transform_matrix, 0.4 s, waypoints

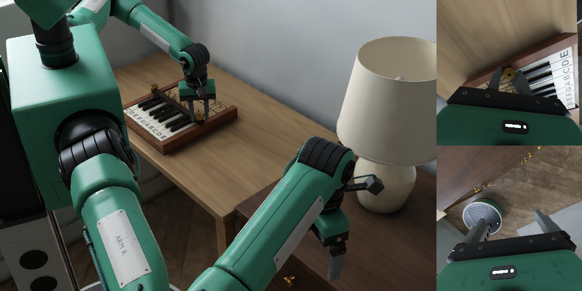R 416 -479 1058, 0 0 -100, 0 -100 0, 110. L 426 309 857, 0 0 -100, -96 29 0, 33. Base. Camera 61 -1060 1824, 23 76 -61, 94 -33 -5
right matrix: 1.000 0.001 -0.003 0.416 0.001 -1.000 0.001 -0.479 -0.003 -0.001 -1.000 1.058; gripper: 0.110
left matrix: -0.288 -0.958 0.003 0.426 -0.958 0.288 0.005 0.309 -0.005 -0.001 -1.000 0.857; gripper: 0.033
base: 0.000 0.000 0.000

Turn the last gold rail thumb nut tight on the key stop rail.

right matrix: 1.000 0.001 -0.002 0.416 0.001 -1.000 0.000 -0.479 -0.002 0.000 -1.000 1.058
left matrix: 0.089 -0.996 -0.001 0.426 -0.996 -0.089 0.005 0.309 -0.005 0.000 -1.000 0.856
